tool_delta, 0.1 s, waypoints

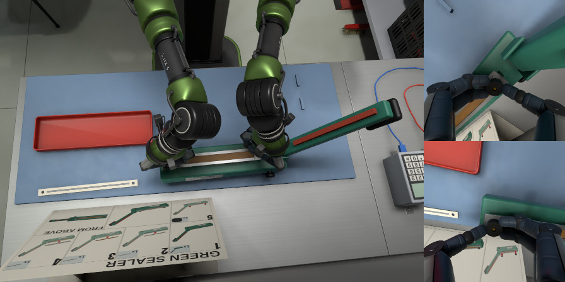R -56 807 211, 1 100 1, 93 -1 37, 17, tips 0 -19 128, 12 15 130, -12 15 130. L 176 808 240, -2 100 1, 67 2 -74, 17, tips 0 19 128, 12 -15 130, -12 -15 130. Base. Camera 1756, 6 95 32, 100 -6 0

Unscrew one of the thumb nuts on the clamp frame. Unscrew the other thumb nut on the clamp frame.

R500499499501500454485t500517489i500486492m500487493 L500500499498500453486t500481488i500513493m500513493 B500500500
